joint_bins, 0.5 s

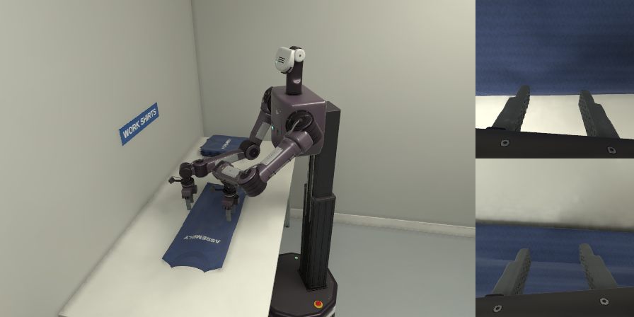R joints 27 -8 -14 59 20 -87 11, 575 -101 876, 0 0 -100, -26 -96 0, 56. L joints 59 20 -95 90 -74 -29 129, 378 36 872, 0 0 -100, -47 -88 0, 56. Torso joints 875. Base. Camera 553 1379 1909, -15 -87 -47, -98 19 -4

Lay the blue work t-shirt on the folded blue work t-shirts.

133 119 128 108 141 141 148 130 118 114 127 119 129 119 147 130 128 128 128 128
